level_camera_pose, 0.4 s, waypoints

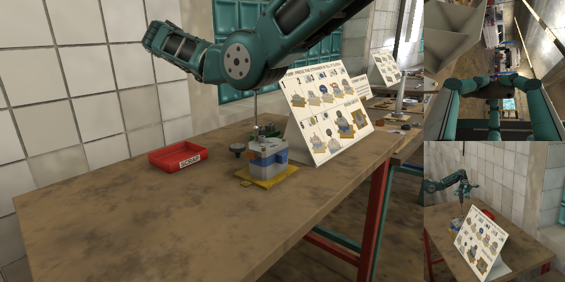R 104 47 691, 99 7 12, 13 -81 -58, 30, tips 0 -20 149, 17 10 150, -26 15 150. Base. Camera 346, -3 34 94, 100 8 0
R526512423599507512513419442030t500500500i500500500m500500500 B500500500

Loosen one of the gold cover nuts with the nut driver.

R526512423600508496504419441016t498511495i469495482m543483471
